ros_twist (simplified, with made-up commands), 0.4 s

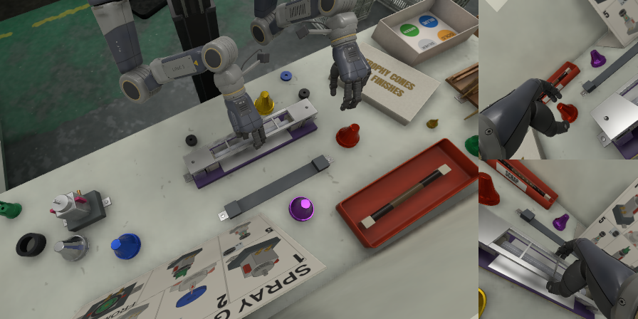R 454 44 83, 2 2 -100, 98 17 2, 56, tips 15 11 124, 24 82 126, 6 82 125, -11 43 56, -22 42 51. L 458 302 137, 26 0 -97, -97 0 -26, 50, tips 15 -14 124, 23 -79 125, 7 -79 125, -10 -40 66, -21 -39 60. Base. Camera 785 -64 697, -40 7 -92, 30 95 -5

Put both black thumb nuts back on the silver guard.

right_twist: {linear: {x: 0.000, y: 0.001, z: -0.033}, angular: {x: 0.00, y: 0.00, z: 0.00}}
right_gripper: {position: 0.042}
right_thumb: {thumb_x: -0.004, thumb_y: -0.034, thumb_z: 0.004}
right_index: {index_x: 0.000, index_y: 0.014, index_z: 0.003}
right_middle: {middle_x: 0.000, middle_y: 0.016, middle_z: 0.003}
right_ring: {ring_x: 0.000, ring_y: 0.000, ring_z: 0.000}
right_little: {little_x: 0.000, little_y: 0.000, little_z: 0.000}
left_twist: {linear: {x: 0.000, y: 0.000, z: 0.000}, angular: {x: 0.00, y: 0.00, z: 0.00}}
left_gripper: {position: 0.050}
left_thumb: {thumb_x: 0.000, thumb_y: 0.000, thumb_z: 0.000}
left_index: {index_x: 0.000, index_y: 0.000, index_z: 0.000}
left_middle: {middle_x: 0.000, middle_y: 0.000, middle_z: 0.000}
left_ring: {ring_x: 0.000, ring_y: 0.000, ring_z: 0.000}
left_little: {little_x: 0.000, little_y: 0.000, little_z: 0.000}
cmd_vel: {linear: {x: 0.000, y: 0.000}, angular: {z: 0.000}}
